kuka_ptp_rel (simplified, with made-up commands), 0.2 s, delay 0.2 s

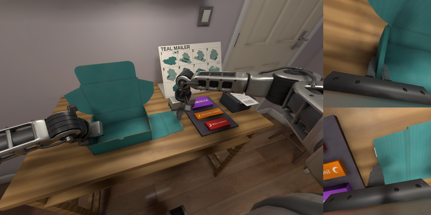R joints 82 46 -94 91 -95 80 -134, 479 -229 13, 0 1 -100, 0 100 1, 0. L joints 72 46 -90 116 -135 76 -104, 476 159 22, 49 1 -87, 1 -100 -1, 9. Torso joints 352. Base. Head -17 41. Camera 120 -25 433, 72 -22 -66, -29 -96 0

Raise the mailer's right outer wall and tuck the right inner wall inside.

R: PTP_REL {A1 -1.62, A2 3.41, A3 3.35, A4 -0.64, A5 6.19, A6 -2.82, A7 -5.67}
R: GRIP(0.3)
L: GRIP(0.0)
